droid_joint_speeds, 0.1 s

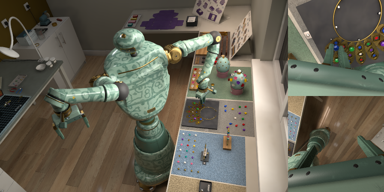R joints 118 -14 68 91 -1 154 27, 362 -448 585, 0 0 -100, 0 -100 0, 110. L joints 17 93 -86 127 39 -43 98, 121 417 59, 0 0 -100, 32 -95 0, 14. Torso joints 406. Base. Camera 1184 -343 1397, -70 21 -68, 43 89 -16

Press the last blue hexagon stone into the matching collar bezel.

[0.00, 0.01, 0.00, 0.00, 0.00, 0.00, 0.00, 0.00, -0.03, -0.16, -0.02, -0.16, -0.09, 0.01, 0.05, 1.00, 0.000, 0.000, 0.000, 0.00]
